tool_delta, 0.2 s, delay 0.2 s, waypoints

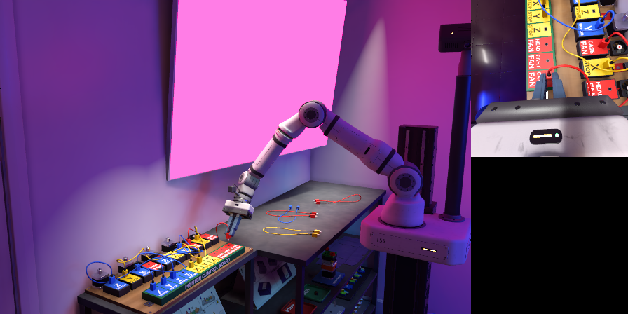R -22 571 1560, -34 76 -55, -85 0 53, 11. Base. Camera 654, 0 18 98, 100 0 0

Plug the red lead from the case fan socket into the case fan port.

R496497509500500500489 B499500500
